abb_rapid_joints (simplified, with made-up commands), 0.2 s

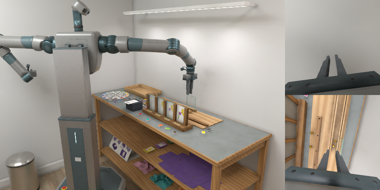R joints 51 89 -82 70 -77 61 -68, 366 -809 182, 1 2 -100, 71 -71 -1, 26. L joints 16 98 -92 129 121 96 146, 362 651 361, 87 49 4, 50 -87 -1, 22. Torso joints 905. Base. Camera -1623 -722 774, 94 15 -30, 15 -99 -2
T_ROB_R: MoveAbsJ [51.0,89.4,-82.2,69.7,-77.4,60.7,-68.4], v10, fine, tool0;
T_ROB_R: g_MoveTo 25.9;
T_ROB_L: MoveAbsJ [15.7,98.2,-91.6,129.0,120.9,95.8,146.2], v10, fine, tool0;
T_ROB_L: g_MoveTo 21.7;
Set_torso [905.0];
Set_base [0.0,0.0,0.0];

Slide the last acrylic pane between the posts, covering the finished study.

T_ROB_R: MoveAbsJ [52.9,83.0,-80.0,58.7,-79.2,64.8,-72.6], v300, fine, tool0;
T_ROB_L: MoveAbsJ [15.6,98.3,-91.7,129.0,120.8,96.0,146.3], v10, fine, tool0;
Set_base [0.1,0.0,0.0];
